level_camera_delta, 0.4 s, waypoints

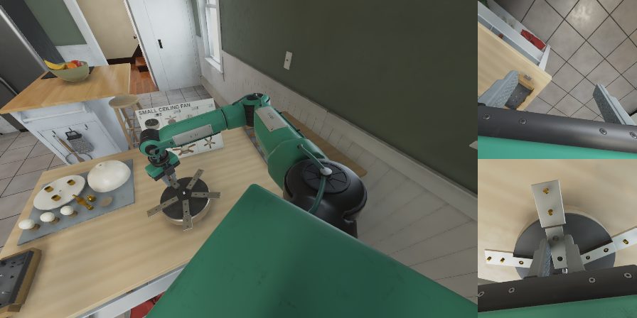R -283 541 407, 0 100 0, 59 0 80, 21. L -613 311 -217, 0 100 0, -57 0 -82, 110. Base. Head -55 45. Camera 678, 0 71 71, 100 0 0

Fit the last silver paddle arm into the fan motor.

R502500501500500500479 L500501500 B500500500
